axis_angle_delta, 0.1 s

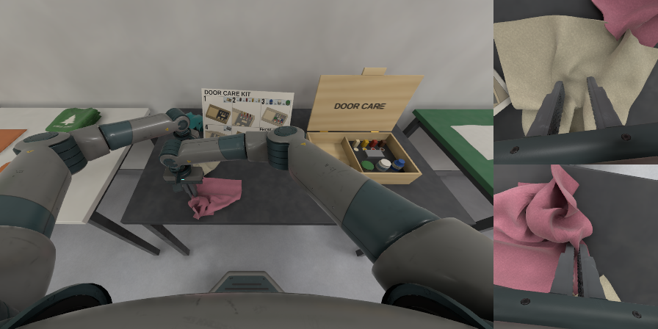R 487 225 17, 0 -1 -100, 0 100 -1, 7. L 656 257 14, 0 0 -100, -91 42 0, 36. Base. Head 0 52. Camera 127 1 682, 62 0 -79, 0 -100 0

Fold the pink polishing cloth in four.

right position: -0.7 0.1 0.0; rotation: 0.00 1.00 0.09 0.2; gripper: 0.6
left position: -0.1 0.2 -1.5; rotation: -0.03 0.97 -0.26 0.2
base: 0.0 0.0 0.0
